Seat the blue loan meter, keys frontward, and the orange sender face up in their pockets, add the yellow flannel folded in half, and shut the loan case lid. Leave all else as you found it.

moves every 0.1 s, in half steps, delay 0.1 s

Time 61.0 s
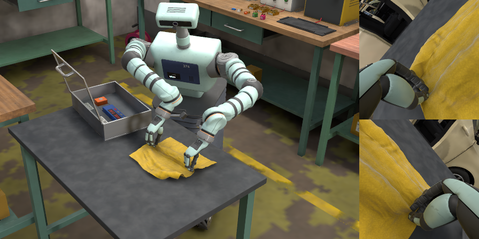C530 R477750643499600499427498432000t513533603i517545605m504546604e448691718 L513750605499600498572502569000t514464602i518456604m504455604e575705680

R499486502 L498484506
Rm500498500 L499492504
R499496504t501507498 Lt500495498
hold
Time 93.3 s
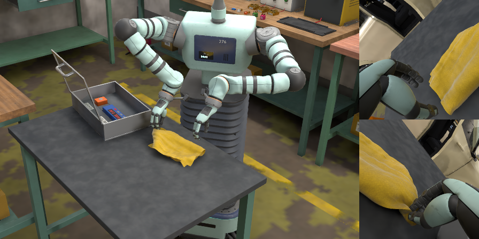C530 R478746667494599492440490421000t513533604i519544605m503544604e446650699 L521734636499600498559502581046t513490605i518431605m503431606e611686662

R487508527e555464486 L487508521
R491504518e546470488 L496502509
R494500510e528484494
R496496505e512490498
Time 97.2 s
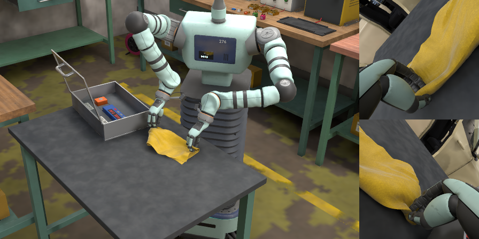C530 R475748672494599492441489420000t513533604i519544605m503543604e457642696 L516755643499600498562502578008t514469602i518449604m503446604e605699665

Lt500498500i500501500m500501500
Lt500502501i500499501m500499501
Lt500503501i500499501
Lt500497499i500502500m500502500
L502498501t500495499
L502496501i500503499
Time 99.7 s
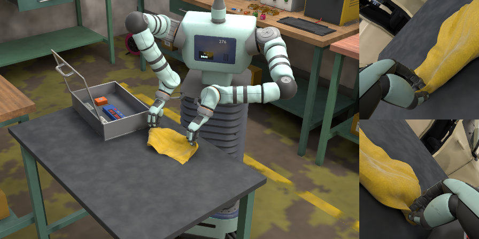C530 R475748672494599492441490420000t513533604i519544605m503543604e457642696 L515748644499600498562502578001t513465603i518453604m503450605e605695664

R516486509497498501500 L520486508494496504500
R525482512 L529482509493496506500
R531476515499500502500 L534476512493498506500
R532468513497500503500 L536470512491498507500
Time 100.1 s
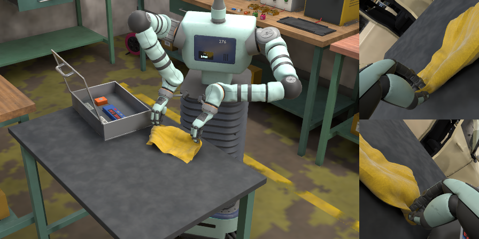C530 R480744674493599490441488420000t513533604i519544605m503543604e461640696 L521744645495600494560508580001t513465603i518453604m503450605e612695664

R528460511 L531460508491496507500
R522450509497500501500 L524452505494498504500
R517440507497502501500 L516442502497500503500
R510434502497502503500 L509432499497502501500
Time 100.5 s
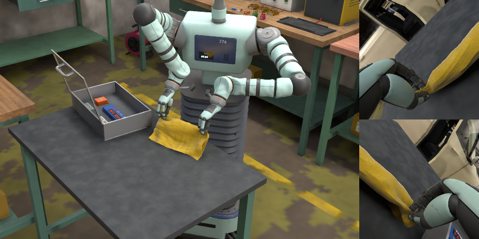C530 R485736676492599488442486420000t513533604i519544605m503543604e465634697 L526736646492599488558514580001t513465603i518453604m503450605e618692665

R506430500499502504500 L501428496497504501500
R501430496497504501500 L497430492497504501500e500454494
R492436493497506501500 L486436486497504501500e492456493
R480444485497506503500 L475442477497506503500
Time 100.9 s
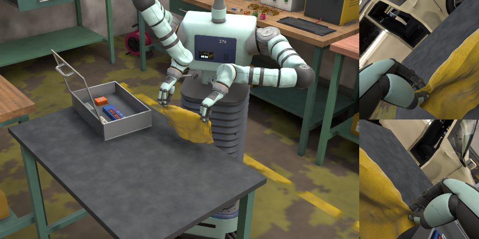C530 R486721675490599486440483422000t513533604i519544605m503543604e464622706 L526721644490599487560517578001t513465603i518453604m503450605e620683664

R466452478497508503500 L457450468497508503500
R456458471497510503500 L445458460497508503500
R450460469497510503500 L438460456497510503500
R446462468496510505500 L434462454496510505500
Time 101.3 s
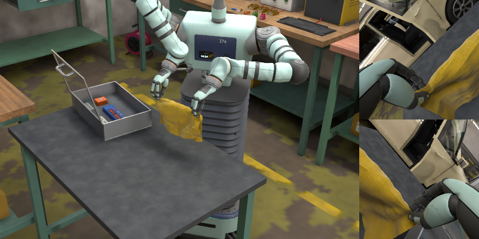C530 R478711669487598485435480426000t513533604i519544605m503543604e458616715 L516711636487598486565519574001t513465603i518453604m503450605e613677662

R448464468496510505500e461504523 L434462454496510505500
R448462468496510505500e447518520 L436464455494510504500
R450464469497510503500e452520517 L437464457494510504500
R454468471497508503500e469512513 L443466460496508505500
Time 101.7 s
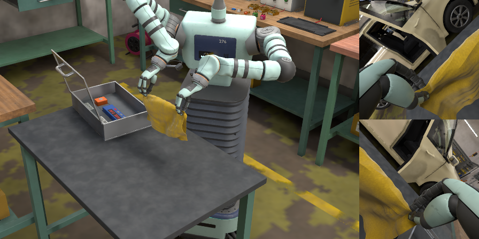C530 R466703661483597484430477432000t513533604i519544605m503543604e448616721 L501703625484597484570523568001t513465603i518453604m503450605e600674660

R465474479497506503500e477512508 L457474468497506503500
R477480487497506503500e480516503 L471482480497504503500
R490488494e488514497 L485490490497502503500
R497492497 L495494496497502501500
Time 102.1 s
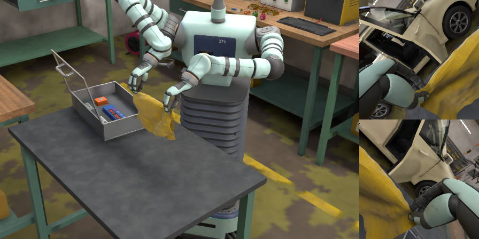C530 R458698657481597483427475436000t513533604i519544605m503543604e441619724 L492698618481597483572525564001t513465603i518453604m503450605e588672661

hold
hold
hold
L502496501
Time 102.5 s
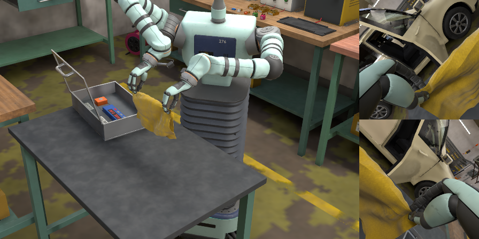C530 R458698656481597483428474436000t513533604i519544605m503543604e441619724 L492698618481597483573526564001t513465603i518453604m503450605e588672661

hold
hold
hold
hold
B498497499
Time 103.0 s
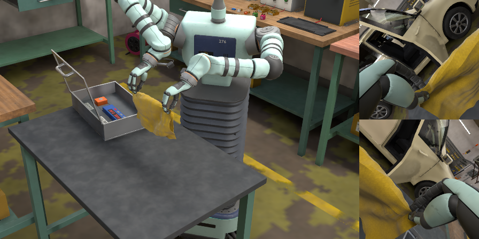C530 R458698656481597483428474436000t513533604i519544605m503543604e441619724 L492698618481597483573526564001t513465603i518453604m503450605e588672661

B493489497
L500496506 B486479494
B480470491
B474462489
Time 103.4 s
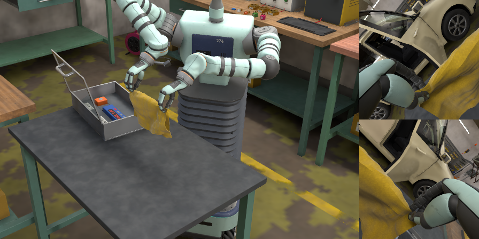C530 R452698662480597484427474437000t513533604i519544605m503543604e437619730 L486699623480597484573526563001t513465603i518453604m503450605e583672664

B470455487
B467451485
B465448485
B464447485
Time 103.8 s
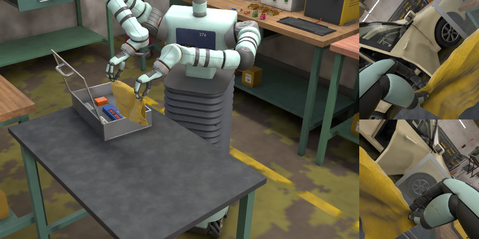C530 R427698689480597484424474441000t513533604i519544605m503543604e414619757 L458698648480597484576526559001t513465603i518453604m503450605e557672685

B465449485
B468452485
B471457487
B476464489
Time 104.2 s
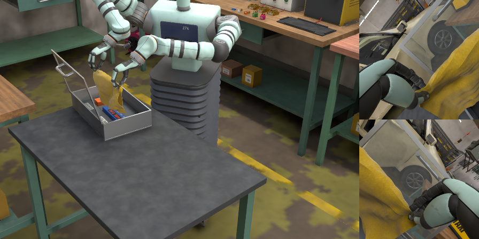C530 R407698711479597485421474444000t513533604i519544605m503543604e400619777 L437698669479597485579526556001t513465603i518453604m503450605e540672699

B481472492
B487481495
B494491497
hold
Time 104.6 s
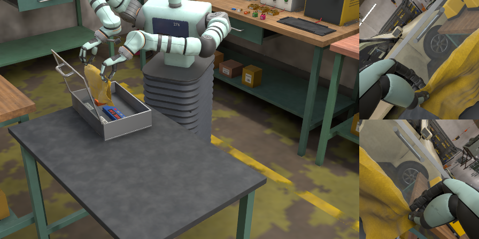C530 R397698724479597485420474445000t513533604i519544605m503543604e390619792 L426698682479597485580526554001t513465603i518453604m503450605e527673711

hold
hold
hold
hold
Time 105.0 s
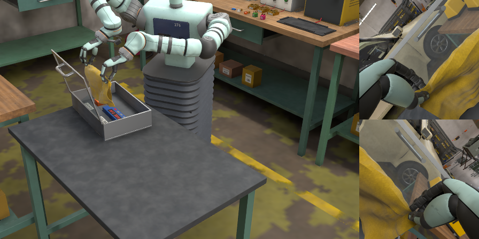C530 R398698722479597486420474445000t513533604i519544605m503543604e389619792 L427698680479597485580526554001t513465603i518453604m503450605e527672711

hold
hold
hold
hold
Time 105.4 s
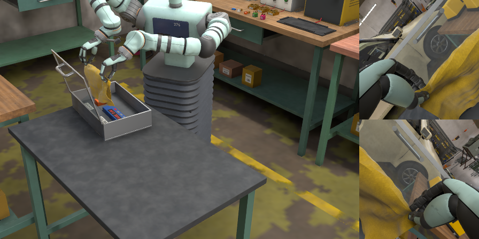C530 R397698723479597485420474445000t513533604i519544605m503543604e389619792 L426698681479597485580526554001t513465603i518453604m503450605e527672711

hold
hold
R507500509501500498500 L509500510501500498500
R516504515501500496500 L517504516501500496500
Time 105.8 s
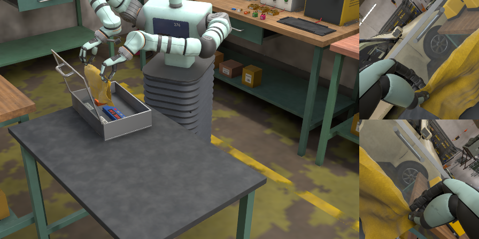C530 R398698723479597486420475445000t513533604i519544605m503543604e389619792 L426698681479597485580526554001t513465603i518453604m503450605e527672711

R529510525504500495500 L529510525504500495500
R538518535505500493500 L538518535505500493500
R547522543506500491500 L547524543506500491500
R551526549508500490500 L552526547509500489500
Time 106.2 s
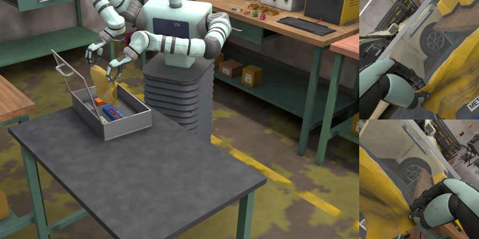C530 R404702729483598488419480445000t513533604i519544605m503543604e390619792 L433702687483598488581521555001t513465603i518453604m503450605e532673710

R550532546509500489500 L550530546509500489500
R544536539507500488500 L546534542509500489500
R539540533507500488500 L539540533509500489500
R533544526509500489500 L533546526507500488500
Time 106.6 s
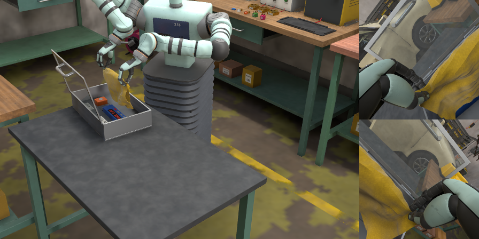C530 R415710739491599494418489444000t513533604i519544605m503543604e391621788 L444710696491599494582511556001t513465603i518453604m503450605e541674709

R522548520508500490500 L522548520506500490500
R511548511506500491500 L513548512506500491500
R498546499505500493500 L498546499506500491500
R485544490502500494500 L484546491505500493500
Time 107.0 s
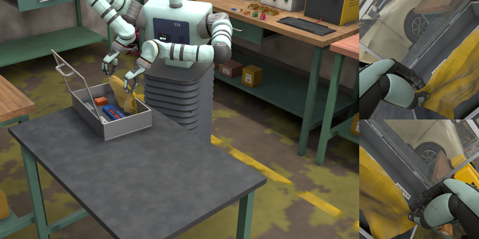C530 R419721742498600499417498444000t513533604i519544605m503543604e391627781 L448721700499600498582502557001t513465603i518453604m503450605e543678709

R470544484502500494500 L473544482503500497500
R461542478 L464540477501500498500
R461538474501500498500 L461538474501500498500
R459536473501500498500 L459538473501500498500
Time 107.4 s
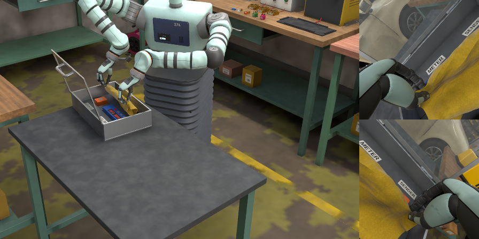C530 R411733737502600502417502444000t513533604i519544605m503543604e386636778 L440733694502600502582497556001t513465603i518453604m503450605e533685711

R461532474 L461532474
R464526477 L464526477
R466520478500500500500 L466520478
R468516478 L468516478
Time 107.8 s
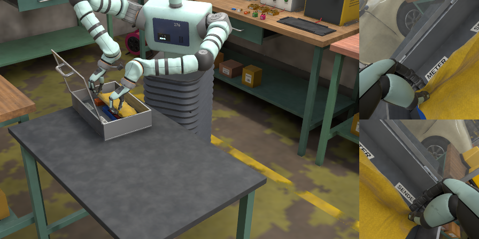C530 R404739731503600502417503444000t513533604i519544605m503543604e383641778 L433739689503600502582496556001t513465603i518453604m503450605e525688713

R473512482 L473512481
R479508487 L480508485
R487504490 L487502490
R493500495 L493500495500500500500
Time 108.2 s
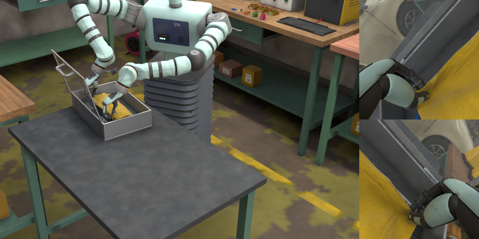C530 R397743727503600502418503444000t513533604i519544605m503543604e381645779 L426742685503600502582497557001t513465603i518453604m503450605e516690717

hold
hold
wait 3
L504496501
L506496500
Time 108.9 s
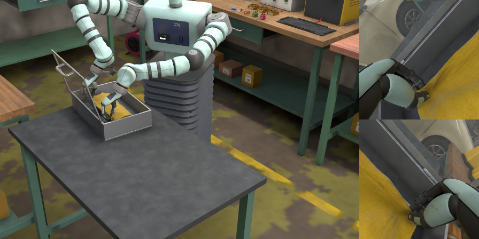C530 R397743727503600502417503444000t513533604i519544605m503543604e381645779 L426743684503600502583496556001t513465603i518453604m503450605e515690718

hold
hold
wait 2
R502498501t501507498i499495498m500501500 L501498503t500496498i500503499m500500499
R502500501t500495500i499507500m500510501 Lt500507501i500493501m500492501
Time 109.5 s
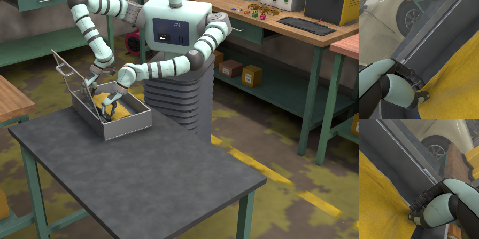C530 R397743727503600502417503444000t513533604i519544605m503543604e381645779 L426743684503600502582496556001t513465603i518453604m503450605e515690717

Rt500482501i500520501m500519501 L504498501t499520502i500483501m500485501
Rt500477501i499523500m500521501 L504498501t499524502i500480501m500483501
Rm500516500 Lm500488500
Rm500509500
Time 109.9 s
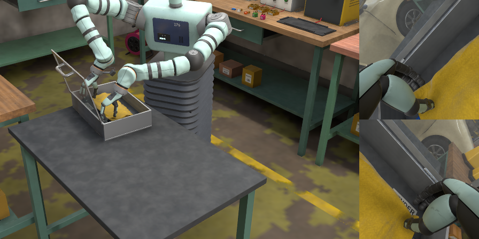C530 R397743727503600502417503444038t513514605i518565606m503565606e381645779 L426743684503600502582496556039t512486605i518434605m503434605e515690718

R501494503i500503500 L503494503
R502492501 L503492503
R504484501 L504482501
R504472501 L504472501
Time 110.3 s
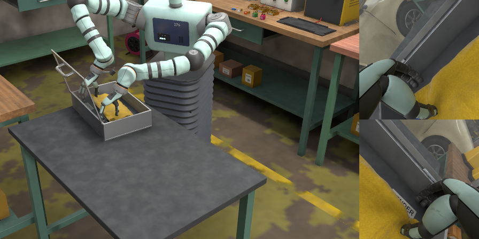C530 R397742727503600502417503444045t513510605i518568605m503569605e381644779 L426741684503600502582496556045t512490605i518432605m503432605e515690717

R503458503 L503458503
R503446503 L503446503
R502442501 L504442501
R502444501 L502444501
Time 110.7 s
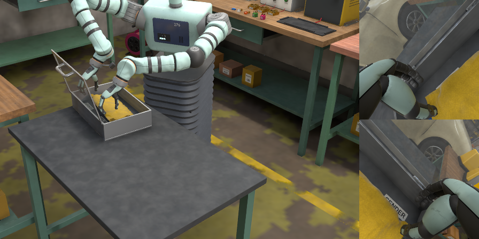C530 R397731727503600502418503444046t513510605i518568605m503569605e380638784 L426731684503600502582496556045t512490605i518432605m503432605e516685716

R502454501 L501454503
R502466501 L503468503e499478497
R502482501 L504480501
hold
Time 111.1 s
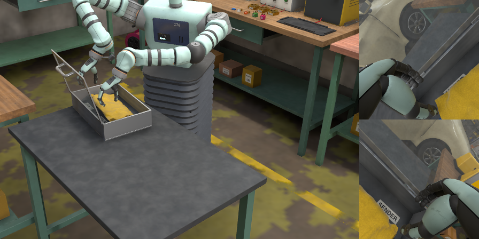C530 R397724727503600502418503444046t513510605i518568605m503569605e380634787 L426725685503600502583496556045t512490605i518432605m503432605e516681715

hold
hold
R504486495 L514496497
R506472485 L528494490
R511454472 L549492481
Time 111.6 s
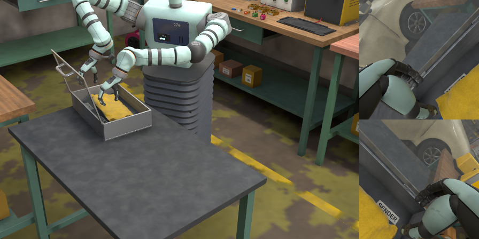C530 R397724726503600502417503444046t513510605i518568605m503569605e381634788 L427724684503600502582496556045t512490605i518432605m503432605e517680715

R515440458 L568490469
R516424448 L586488463
R516414444 L596486459
R512408444 L600486456
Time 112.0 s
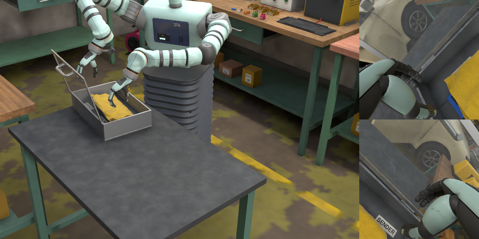C530 R399711717503600502417503444046t513510605i518568605m503569605e385629786 L441723677503600502582497556045t512490605i518432605m503432605e530680711

R506408448 L600486456
R494406457 L597486457
R485402464500500500500 L597486457
R477408467 L595486456
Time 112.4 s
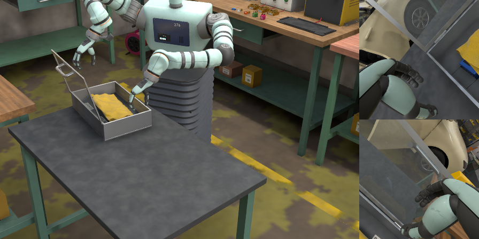C530 R399689704503600502417504444046t513510605i518568605m503569605e392622785 L465720666503600502583497556045t512490605i518432605m503432605e552680709

R470418466 L594486458
R463442459498500499500 L584488463
R456468448 L571488468
R446496437500500500500 L550492477
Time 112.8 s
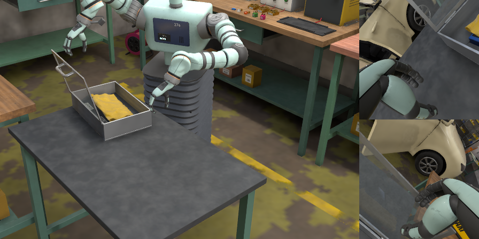C530 R393674697504600503417505444046t513510605i518568605m503569605e395622783 L483718658503600502583497556045t512490605i518432605m503432605e562680711

R443518434500500500500 L531494487
R449526440 L515496495
R460522454
R476514473
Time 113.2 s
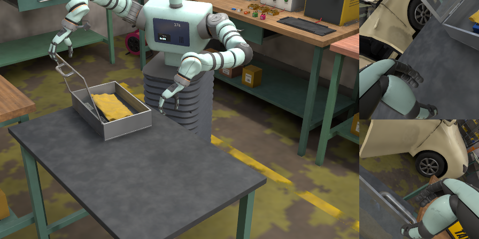C530 R381677681505600504418506444046t513510605i518568605m503569605e400634768 L491717653503600502583496556045t512490605i518432605m503432605e566679711

R487508488
hold
hold
hold
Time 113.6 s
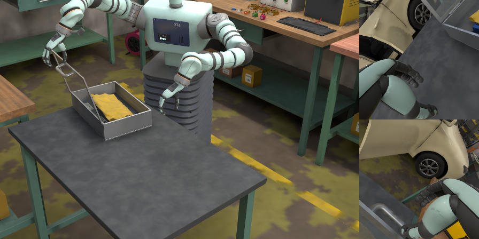C530 R378678678504600503418505444046t513510605i518568605m503569605e401637765 L491717654503600502583496556045t512490605i518432605m503432605e566679712

R499498504500500500500
hold
hold
L497498503
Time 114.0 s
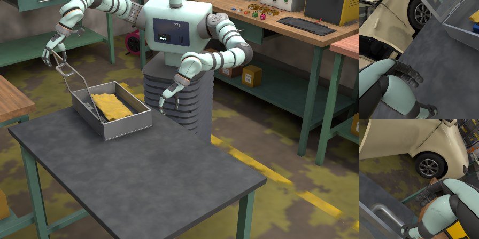C530 R378679678504600503418505444046t513510605i518568605m503569605e401637765 L491717654503600502582496556045t512490605i518432605m503432605e566679711

hold
hold
hold
R500504504t500506500i500495500m500495500
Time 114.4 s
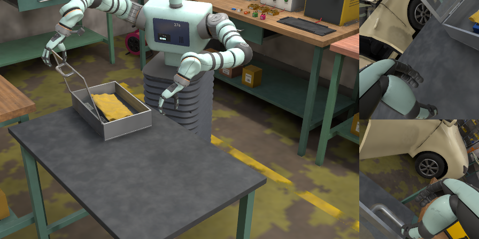C530 R378679678504600503418505444046t513510605i518568605m503569605e401637765 L490717654503600502582496556045t512490605i518432605m503432605e565679711

R500512504
R502522505t500506500i500495500m500495500
R501530507t500505500i500494500m500495500
R503534510t500504500i500494500m500495500
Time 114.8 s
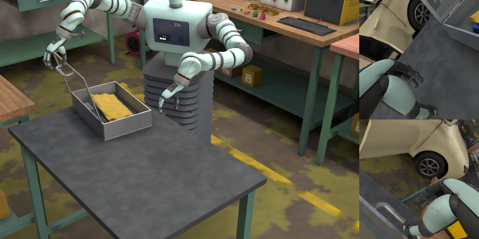C530 R378684678504600503417505444033t513517605i518562606m503563605e399638766 L490717654503600502583496556045t512490605i518432605m503432605e565679711

R505534509t500504500i500494500m500495500
R509526510t500504500i500494500m500495500
R512514513499500502500t500501500i500494500m500495500
R517506516t500498500i500494500m500495500
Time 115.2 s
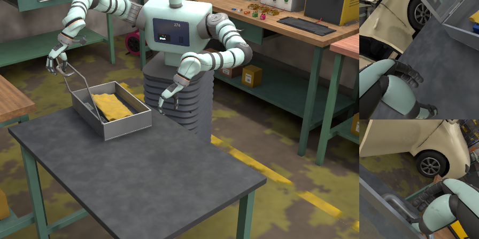C530 R379689679504600503417505444022t513522605i518556606m503557605e398638767 L490717654503600502583496556045t512490605i518432605m503432605e565679711

R521504517497500503500i500494500m500495500 L501496503
R523494518496500505500i500494500m500495500
R526488521i500494500m500494500
R533486526499500504500i500493500m500494500
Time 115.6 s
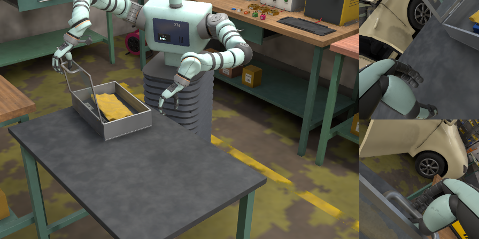C530 R384689682502600501417503444017t513520605i518549606m503551606e396635770 L490717653503600502583496556045t512490605i518432605m503432605e566679711

R542484530497500503500i500494500m500494500
R550486537m500494500e510466519
R560492544t500504499i500496498m500499499e513468516
R569498549t500510498i499494497m500499498
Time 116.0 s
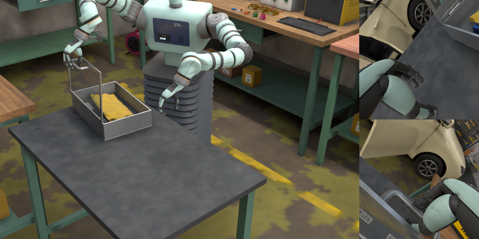C530 R393687689500600499417500444011t513520605i518543606m503544606e397628775 L490717654503600502583496556045t512490605i518432605m503432605e566679711

R572504551502500501500t501514497i499491497m500498498
R572512551t501513497
R573520553i499493497m500497499
R572530553t501510498i499491496m500497500
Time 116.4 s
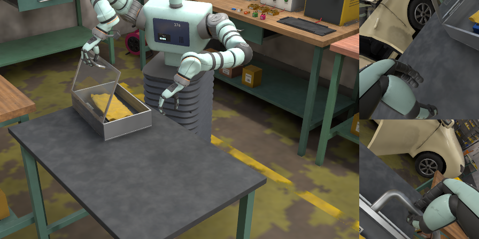C530 R412690701500600500417499444001t513527603i517539605m503542603e400621779 L491717654503600502583496556045t512490605i518432605m503432605e566679711

R569538549m500498500
R564546545t501512496i500493497
R560552544t501513496
R555558540
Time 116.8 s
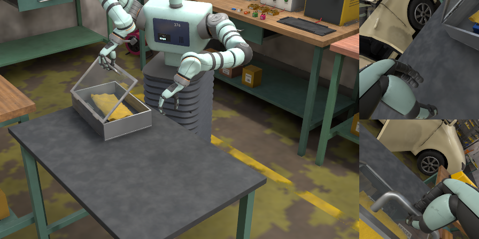C530 R426701711500600500417499444000t513526604i518537604m503540604e405621776 L490717654503600502583496556045t512490605i518432605m503432605e566679711

R549562535
R542562530
R535558525
R526550521
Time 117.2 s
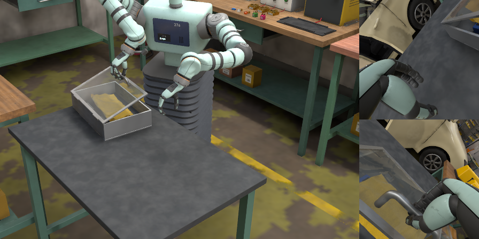C530 R434714717499600500417500444000t513526604i518537604m503540604e409624770 L490717654503600502583496556045t512490605i518432605m503432605e565679711

R519540516
R514532512
R511522509
R508512507
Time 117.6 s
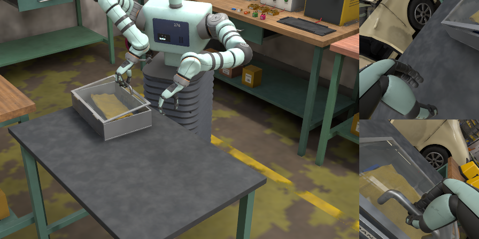C530 R438725719500600500417500444000t513527604i518537604m503540604e412631764 L490717653503600502583496556045t512490605i518432605m503432605e566679711

R506506507
hold
R505496504
hold
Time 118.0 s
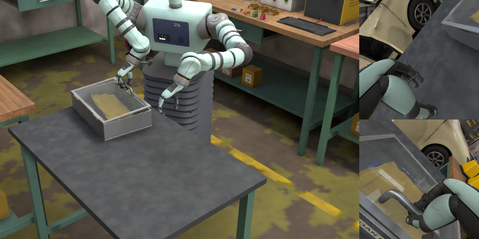C530 R438727719500600500417500444000t513527604i518537604m503540604e412632763 L490717653503600502583496556045t512490605i518432605m503432605e566679711

hold
R503494503t501509497i499496498
R503496503t500503499i500499499
R505496504t500499500i500501500m500501500
R507498505t500499500m500502500
R506504507t500499499i500501500m500503500
